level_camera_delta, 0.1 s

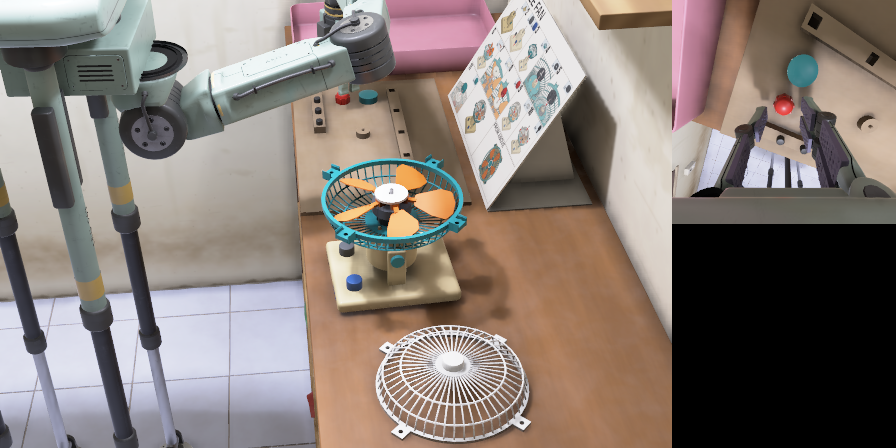R -18 1022 1897, -1 100 0, 50 0 -86, 43. Base. Camera 1084, -2 59 81, 100 3 0

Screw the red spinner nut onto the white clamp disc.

R501503500500500500500
